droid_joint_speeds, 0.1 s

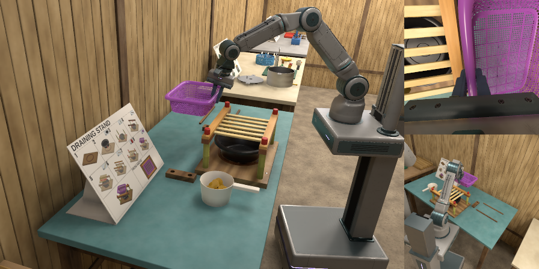R joints -3 38 13 80 -17 53 127, 683 102 262, 21 -6 -98, 94 -26 22, 15. Torso joints 533. Base. Camera 728 1535 771, 0 -90 -43, -100 -2 4

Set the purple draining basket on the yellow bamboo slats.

[-0.18, -0.54, -0.02, 0.78, 0.04, -0.22, 0.28, 0.90, 0.000, 0.000, 0.000, 0.00]
